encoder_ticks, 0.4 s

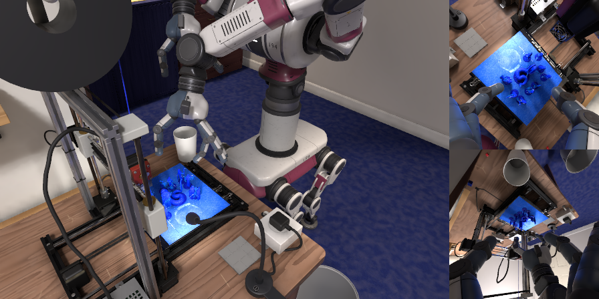R joints 147 26 70 117 102 49 133, 526 27 1062, 36 40 -84, -74 67 0, 72, tips 0 -52 145, 23 100 131, 0 38 147, -23 100 131. L joints 146 23 41 101 94 57 23, 669 202 952, 41 20 -89, 66 -73 15, 72, tips 0 51 145, 23 -103 129, 0 -38 147, -23 -103 129. Torso joints 135. Camera 972 701 1395, -53 -60 -60, -75 66 0
3722,2348,2846,3384,3208,2605,3556,72,0,-52,145,23,100,131,0,38,147,-23,100,131,3705,2314,2513,3201,3115,2694,2307,72,0,51,145,23,-103,129,0,-38,147,-23,-103,129,135

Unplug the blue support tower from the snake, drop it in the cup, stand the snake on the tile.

3511,2402,2861,3339,3146,2371,3221,42,0,-38,145,23,103,128,0,19,147,-23,103,128,3654,2250,2537,3093,3193,2753,2271,43,0,37,145,23,-102,130,0,-23,147,-23,-102,130,135
